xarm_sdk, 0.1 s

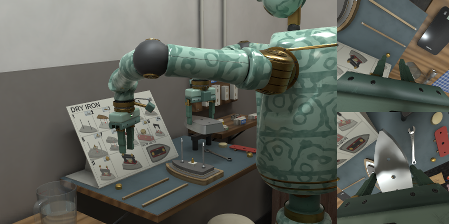R 413 -86 173, 0 1 -100, -48 -88 -1, 92. L 496 282 152, 0 0 -100, -7 100 0, 36. Base. Camera -249 1285 525, 49 -84 -21, -87 -50 -3
right.set_servo_cartesian([413.0, -86.1, 173.0, -179.3, 0.1, -28.6])
right.set_gripper_position(712)
left.set_servo_cartesian([496.1, 282.1, 152.0, -179.9, -0.3, -175.9])
left.set_gripper_position(274)
base.move(0.0, 0.0, 0.0)

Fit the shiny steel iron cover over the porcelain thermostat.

right.set_servo_cartesian([391.6, -42.9, 173.6, -179.3, 0.1, -16.1])
right.set_gripper_position(651)
left.set_servo_cartesian([496.2, 282.0, 151.7, -179.9, -0.3, -175.9])
base.move(-0.1, 0.1, 0.0)
